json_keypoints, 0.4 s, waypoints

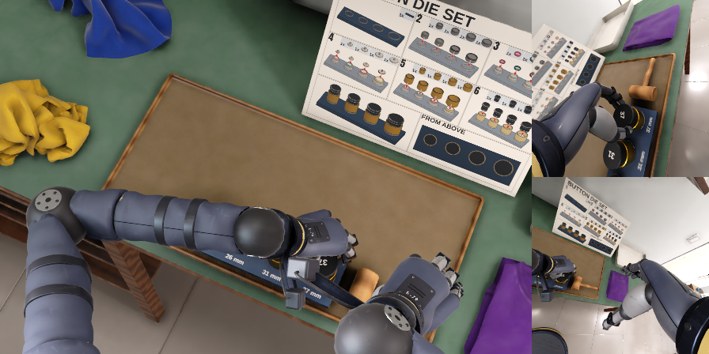R 433 5 396, 0 0 -100, 100 0 0, 96, tips 15 -12 123, 21 106 124, 4 106 125, -13 107 122, -28 104 102. L 506 154 87, 0 0 -100, -87 50 0, 45, tips 15 -16 124, 24 -76 125, 6 -75 125, -10 -42 56, -22 -41 52. Camera 147 -38 1321, 31 27 -91, 65 -76 0
{"right": {"points": [433.1, 5.1, 516.3, 375.1, 5.0, 396.3, 491.1, 5.0, 396.3], "thumb": [14.9, -12.0, 123.1], "index": [21.1, 105.6, 124.2], "middle": [3.9, 106.3, 125.3], "ring": [-12.6, 106.7, 121.6], "little": [-28.2, 104.3, 102.2]}, "left": {"points": [506.4, 153.7, 206.5, 477.9, 170.0, 86.7, 533.9, 137.7, 86.4], "thumb": [15.1, -15.9, 124.4], "index": [23.7, -75.5, 125.3], "middle": [6.3, -75.5, 125.1], "ring": [-10.3, -42.0, 56.3], "little": [-21.7, -41.4, 51.5]}}

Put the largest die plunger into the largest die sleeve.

{"right": {"points": [433.1, 4.9, 516.3, 375.0, 4.9, 396.3, 491.0, 4.9, 396.3]}, "left": {"points": [506.3, 153.4, 202.7, 484.3, 166.0, 82.8, 527.3, 141.1, 82.6], "thumb": [15.5, -28.9, 122.3], "index": [22.8, -68.1, 124.2], "middle": [6.2, -68.1, 123.2], "ring": [-10.5, -42.2, 55.9], "little": [-21.5, -41.4, 51.1]}}
